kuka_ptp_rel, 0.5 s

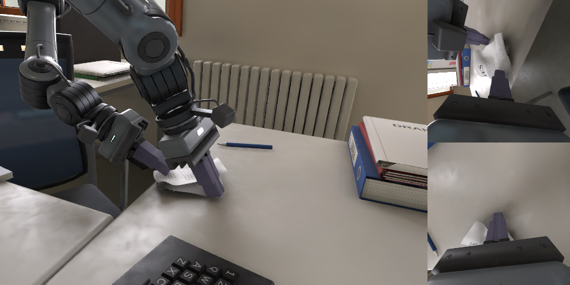R joints 52 20 -101 68 -25 -35 -44, 532 -79 20, 44 10 -89, -24 -94 -23, 0. L joints -2 -5 -55 60 48 -9 109, 427 -18 17, 87 -2 -49, -49 1 -87, 0. Torso joints 530. Base. Camera 599 -557 291, -14 92 -36, 98 18 7

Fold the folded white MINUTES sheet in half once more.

R: PTP_REL {A1 0.52, A2 4.32, A3 8.71, A4 5.92, A5 -13.57, A6 0.77, A7 11.02}
R: GRIP(18.0)
L: PTP_REL {A1 -0.01, A2 0.08, A3 0.01, A4 0.09, A5 -0.01, A6 -0.04, A7 -0.02}
